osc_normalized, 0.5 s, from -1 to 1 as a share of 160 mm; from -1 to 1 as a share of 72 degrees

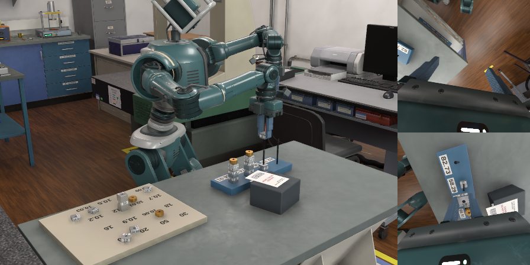R 459 -198 161, 0 0 -100, 91 -42 0, 23. L 381 169 210, 0 0 -100, 0 100 0, 110. Base. Camera 879 -1665 678, -39 86 -32, 91 41 -1

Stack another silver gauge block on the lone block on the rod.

[0.002, 0.002, -0.121, 0.000, 0.000, 0.000, 0.66, 0.000, 0.000, 0.000, 0.000, 0.000, 0.000, -1.00, 0.000, 0.000, 0.000]
